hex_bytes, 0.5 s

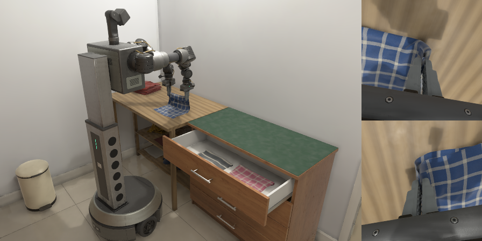R 37 781 2145, 0 100 -1, -69 0 -72, 4. L -111 781 2288, 0 100 1, 69 -1 72, 5. Base. Camera 1670, -1 41 91, 100 2 0

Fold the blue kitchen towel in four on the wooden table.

7FB9FA8BE80A7E787BFFF7FA6428B88257E4857F6A800800800
